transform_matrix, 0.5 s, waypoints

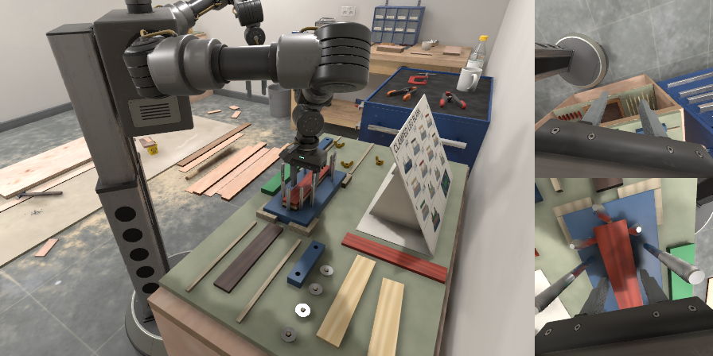R 418 -272 80, 0 0 -100, -65 76 0, 55. L 409 212 215, 0 0 -100, 98 20 0, 53. Base. Camera 104 -974 600, 23 81 -54, 96 -29 -2
right matrix: -0.758 -0.653 -0.005 0.418 -0.653 0.758 -0.002 -0.272 0.005 0.001 -1.000 0.080; gripper: 0.055
left matrix: -0.201 0.980 -0.001 0.409 0.980 0.201 0.004 0.212 0.004 0.000 -1.000 0.215; gripper: 0.053
base: 0.000 0.000 0.000

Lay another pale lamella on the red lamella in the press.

right matrix: -0.713 -0.701 0.000 0.432 -0.701 0.713 -0.002 -0.310 0.001 -0.001 -1.000 0.171; gripper: 0.052
left matrix: -0.201 0.980 0.000 0.409 0.980 0.201 0.003 0.212 0.003 0.000 -1.000 0.215
